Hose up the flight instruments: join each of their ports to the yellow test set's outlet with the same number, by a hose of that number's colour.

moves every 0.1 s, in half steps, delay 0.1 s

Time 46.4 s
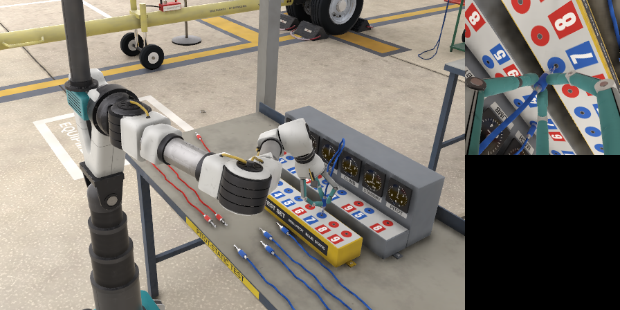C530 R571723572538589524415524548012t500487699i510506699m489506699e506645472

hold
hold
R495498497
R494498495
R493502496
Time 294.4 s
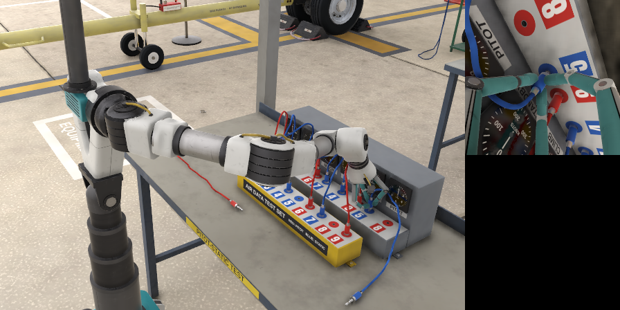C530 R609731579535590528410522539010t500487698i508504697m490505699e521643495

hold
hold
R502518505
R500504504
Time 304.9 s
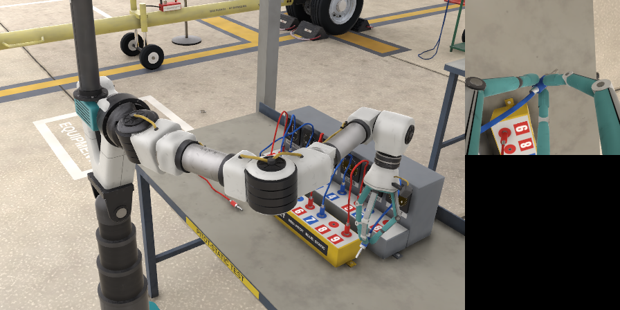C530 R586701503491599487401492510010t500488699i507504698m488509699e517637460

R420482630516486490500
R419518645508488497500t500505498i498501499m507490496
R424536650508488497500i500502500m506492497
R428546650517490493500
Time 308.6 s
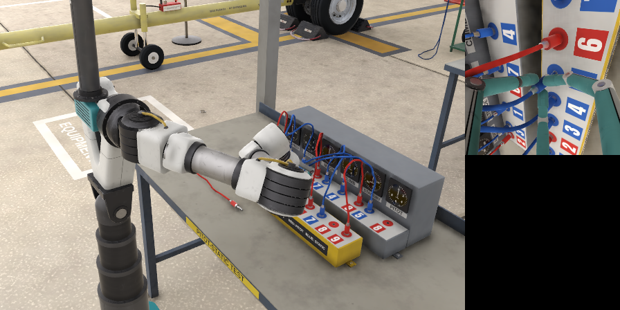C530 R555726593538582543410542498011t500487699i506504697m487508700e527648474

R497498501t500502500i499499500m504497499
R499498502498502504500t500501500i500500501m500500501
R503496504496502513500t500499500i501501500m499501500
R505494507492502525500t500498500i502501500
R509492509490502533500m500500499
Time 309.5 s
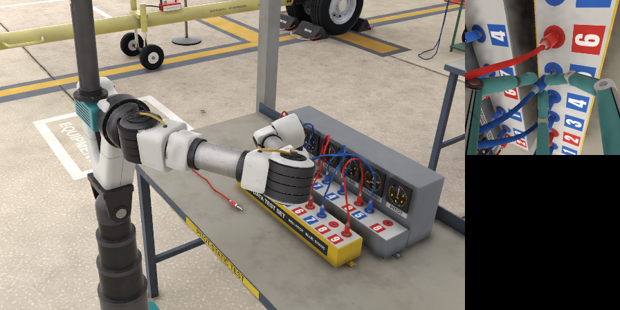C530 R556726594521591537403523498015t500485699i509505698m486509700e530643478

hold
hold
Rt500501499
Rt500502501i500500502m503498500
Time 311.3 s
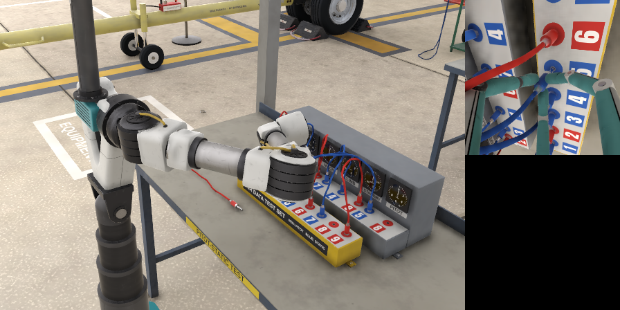C530 R556725595518591536402520498011t500488699i510505700m489507700e530642480

hold
hold
R496500500t500512496i484491494m515491494
R495502497t500517494i478487490m521488491
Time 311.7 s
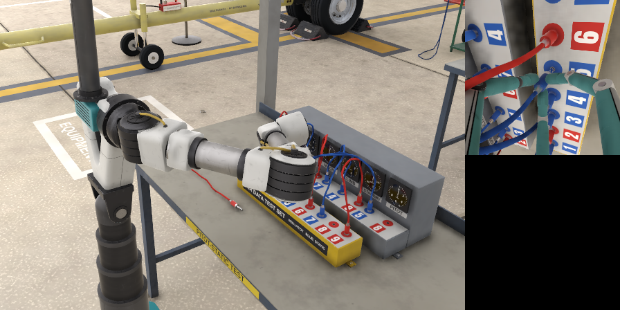C530 R556725595518591536402520498012t500488699i510506700m489507699e530642479

R493506496m521487491
R495510497i478487490
R496514500
R496518503t500519493i476486489m524486489
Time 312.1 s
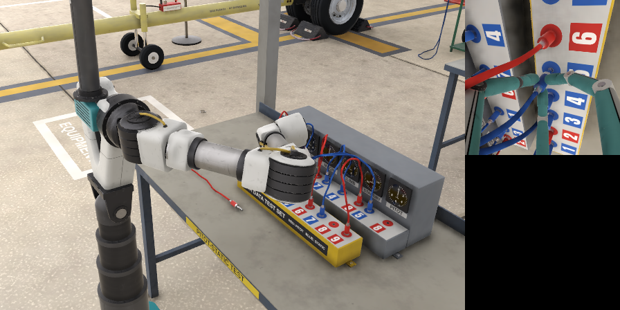C530 R556726594518591537402520498010t500488699i509505699m489507699e530643479

R496522503t500522492i473484487m527485487
R496522503t500524490i471483485m530483485
R497516501
hold
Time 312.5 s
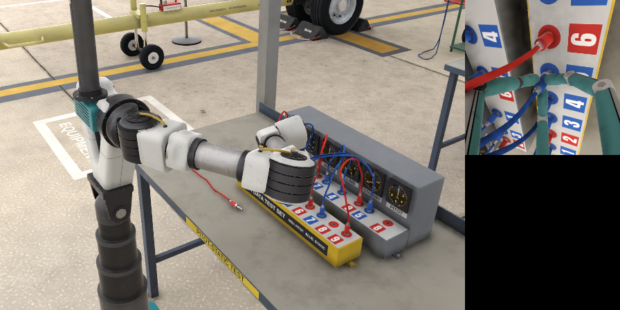C530 R556728594518591537402521498010t500489699i508505699m489507699e530643479

Rt500523491
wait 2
R499518502t500525490i469482484m532482484e501500503
R498526504t500527489i467481483m534481483
R498534504i467480482m534481482
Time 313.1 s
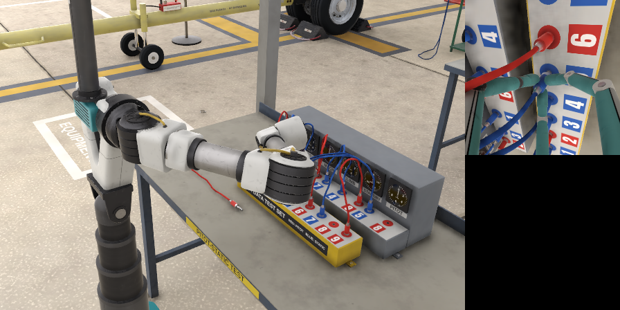C530 R556729594518591537402521498010t500489698i508505698m489506699e530644479

R498544504
R500550504
R499542506
R499538506
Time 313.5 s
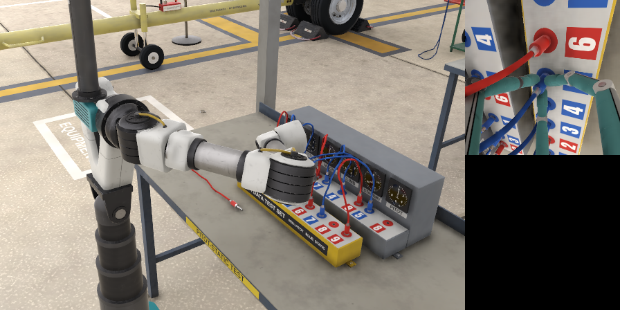C530 R556732594518591537402521498009t500489698i507505698m488506699e530644480

R499534506
R500514509i471482486m536481482
R499498506
R499496506
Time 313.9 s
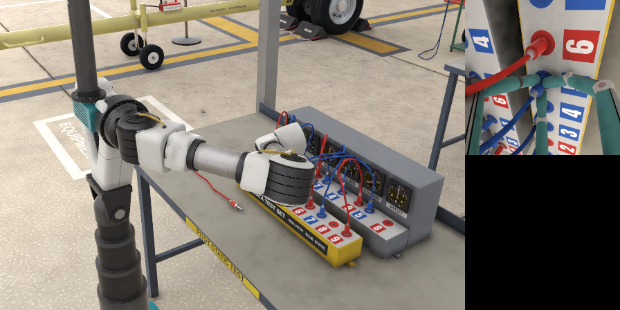C530 R555733593519591537402521498008t500489698i505504696m487506699e530645480

hold
hold
hold
R498496504t500523490i474483487m532481484
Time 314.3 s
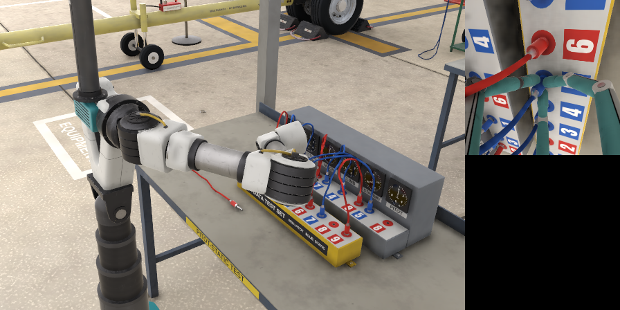C530 R556733593518592536402520498008t500490698i505504697m488508699e530644480

R496490498497500501500t500511496i489492495m518489492
R494478490491500505500t500496500i506502501m501499498
R487464478483500507500t500491501i513506503m495502500
R473456451474498512500t500490501i514507503m494502500
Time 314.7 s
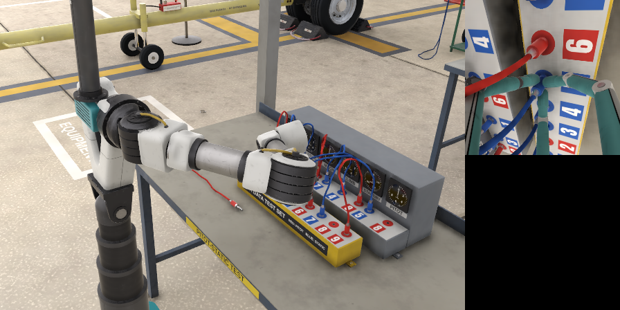C530 R555732593517592535402519498009t500488698i505504697m488508699e530644480

R454458430467496513500i509505502m494501501
R432460439466480510500i502501500m498501500e497464496
R408456465469460505500
R385456512477434497500m501500500
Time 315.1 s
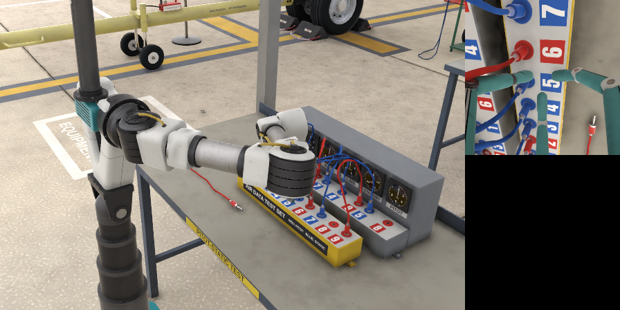C530 R549726583510597520401512492029t500479699i518511700m482510700e530639479

R370464551480416490500t500501500
R374478578470412485500t500502500
R383492587453418477500
R395506591442426473500
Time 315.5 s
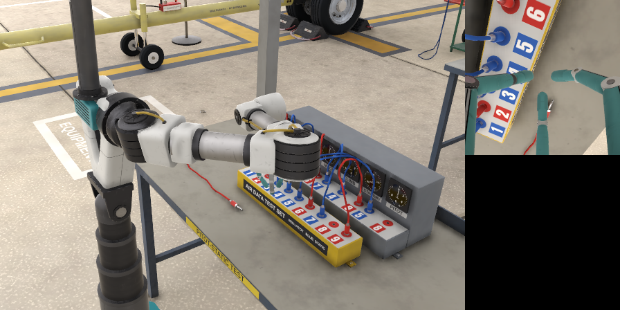C530 R530720587508599510413512452028t500479699i517510699m482510699e535633491

R402514590435432474500
R405518587433438478500e471474783
R405526584430448479500e440492778
R405534584429460481500e406514770
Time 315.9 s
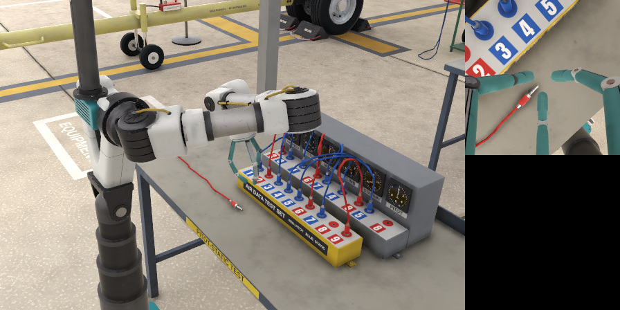C530 R513722602525594478444495417027t500480699i517510699m483510699e536626548

R406554581431476477500
R409582575434490472500
R421596561444500470500e350598696
R438602543457502474500e367600642
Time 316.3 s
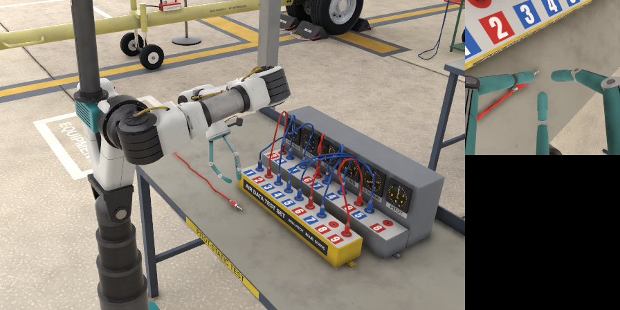C530 R502729612539578451453471417027t500480699i517510699m483510699e521633580

R462580523474502480500e404576586
R482550509
hold
hold
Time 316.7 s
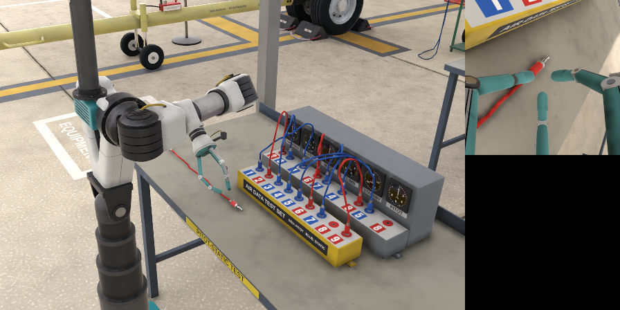C530 R495742617547560435448460425027t500480699i517510699m483510699e503647599

hold
R498498499
R498498499500500500500
hold
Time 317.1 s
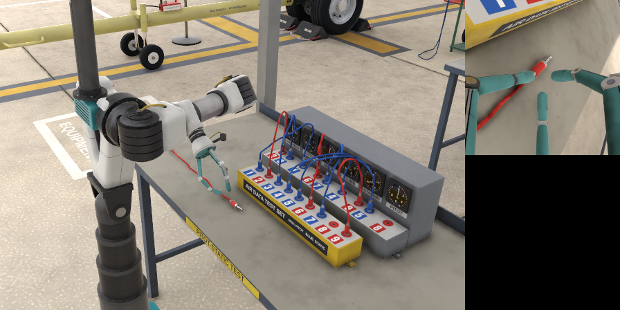C530 R495743616547560436448460424027t500480699i517510699m483510699e503647600

R510504489
R526514475
R538526463500498500500
R539532461
R529534469
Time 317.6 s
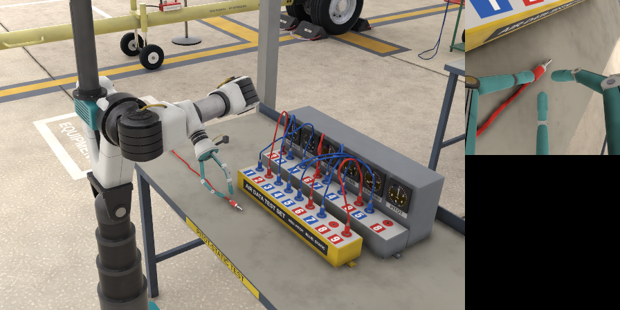C530 R498745613547560436448460424027t500480699i517510699m483510699e506648597

R519534480
R507528490
hold
hold
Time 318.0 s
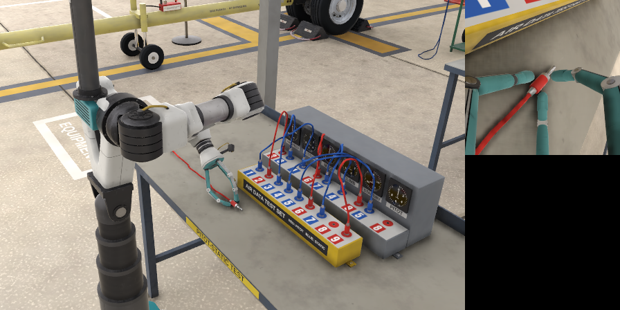C530 R502750609548560436449460424027t500481699i517510699m483510699e508651595

Rt500497501m499499500
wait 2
Rt500500501i498498500m501497500
Rt500502501i496498500m503497500
Rt500503501i496498500
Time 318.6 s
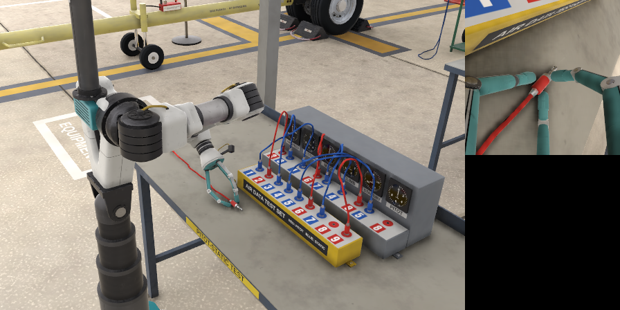C530 R502751610548560436448461424023t500484699i516509699m485510699e508651595

Rt500503501i496498500m503497500
Rt500498500i496498500m499499500
Rt500497500i496498500
Ri496498500
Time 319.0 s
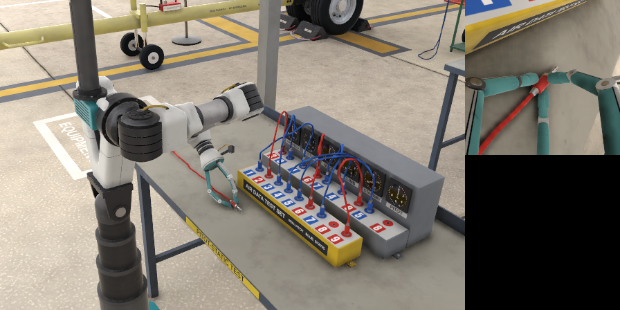C530 R502751609548560436449460424016t500487699i511507699m487509699e508651595

Rt500498501i500499500m499499500
Rt500503500i496497498m505496499
Rt500506498i491495496m509493497
Rt500506498
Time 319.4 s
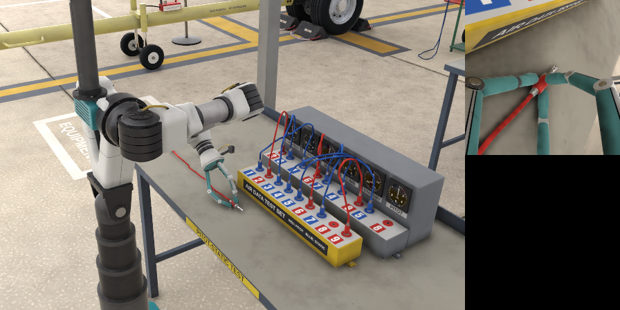C530 R502751609548560436449460424013t500487699i509505699m487509699e508651595

Rt500506498m509493496
hold
R498500499
Rm508493497
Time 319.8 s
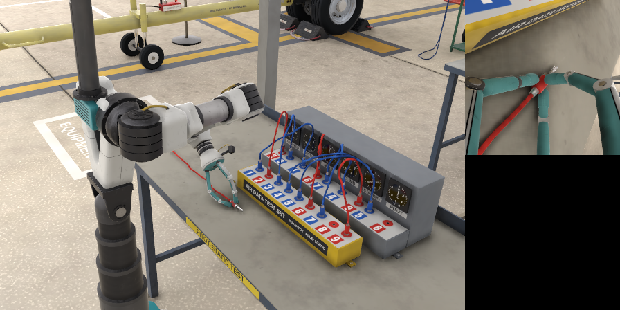C530 R502751609548560436449460424012t500488698i509504698m488509699e508651595

hold
hold
R499472497e505476498
R503426495e517440488
R513378487t500505499i495499499m507493497e520386483
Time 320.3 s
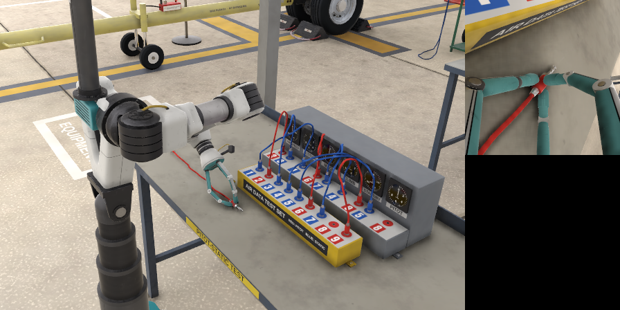C530 R502750609548560436449460424011t500488698i507504698m488508699e508651595

R526348475502500501500t500504499i498500500m506494498
R536336464505502503500e518314451
R543332454511504505500e526314421
R547334441519508507500e537322384
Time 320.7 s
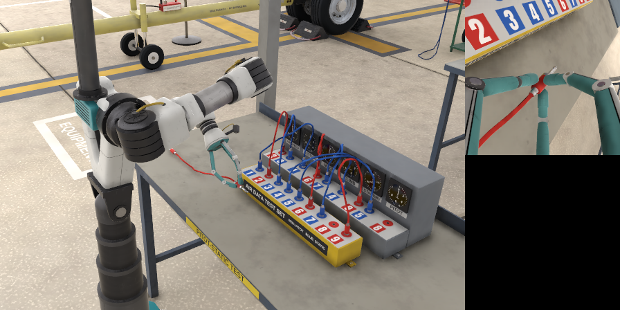C530 R507726605547562438449461423011t500487699i508504698m487508699e513630590

R551342425526510511500t500505498i496499499m507494497e558354339
R558354406534512512500t500506498i495498499m508493497e566376294
R564368389539516515500t500507498i495498498m510492496e564400255
R566388372543518517500e552430224
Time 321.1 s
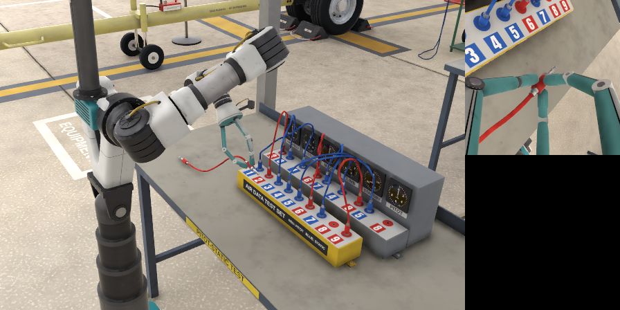C530 R516701593540574446447471420011t500487698i507504698m487508699e520602566

R567406359545520518500e528456204
R565426351545522518500e508496196
R564440349542524519500e487540197
R561450345540526518500e469588208
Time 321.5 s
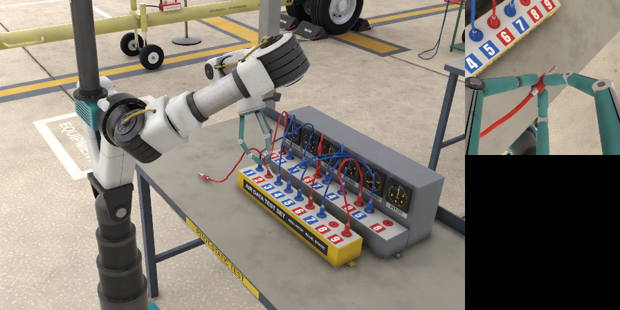C530 R526687571527590464440486421011t500487698i507504698m488508699e526593518

R565456342539530520500t500506498i497499499m508493496e447626224
R565460338538532519500t500507498i496498499m510492496e429654255
R566462336534532517500
R564464335530532517500
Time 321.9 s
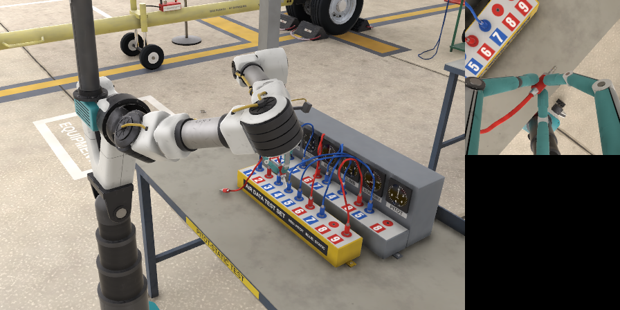C530 R537681546512598484429497430011t500487698i507504698m488508699e518609472

R564464335524534514500m509492496
R555470358518532513500
R536478400510522507500
R519486444503514504500
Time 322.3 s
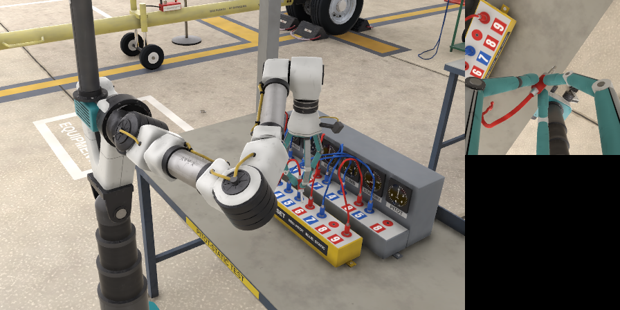C530 R546676521502600498417500444011t500488699i507504698m488508699e506636449

R510490471
R506492483498506499500t500505499i498500500m506493497e492510494
R504492482
R504492482500504500500t500505498e490512493
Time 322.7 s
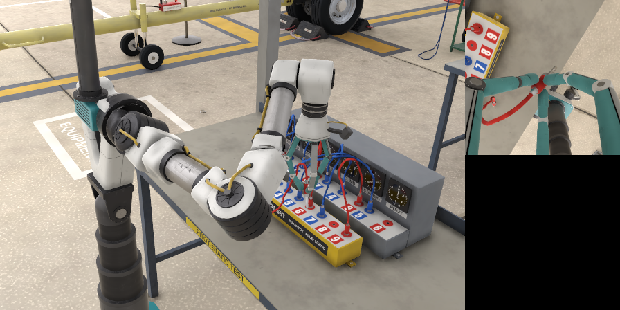C530 R548674515501600498415500448011t500487699i508504699m488508699e503640447

R504492482500504500500i498500500m507493497e490512493
R504494482500504500500
R504494482500504500500
R504492482500504500500e488504492
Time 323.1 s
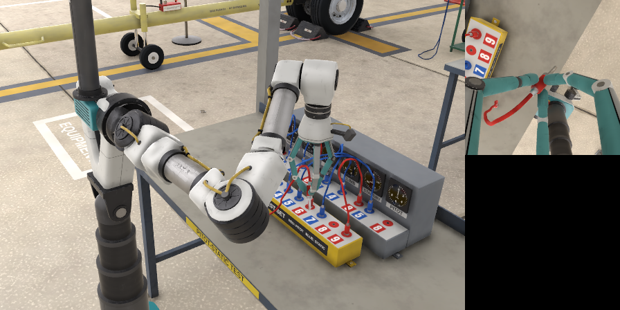C530 R549674512501600499414500450011t500487698i508504699m487508699e502641446

R504492482500504500500e488502492
R504492482500504500500
R504492482500504500500
R504492482502504501500
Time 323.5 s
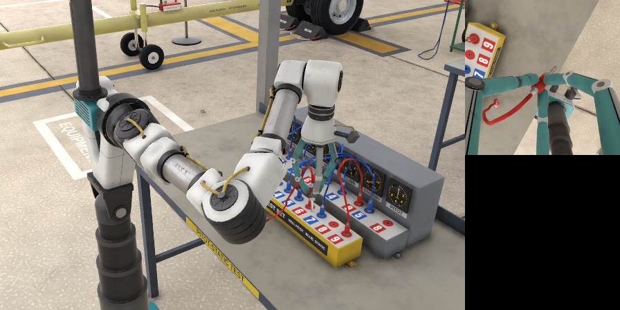C530 R551673509500600499413500452011t500487698i508504699m487508699e501641445

R504492482502504501500
R504494484502504501500
R504494484500506500500
R514488458500510500500
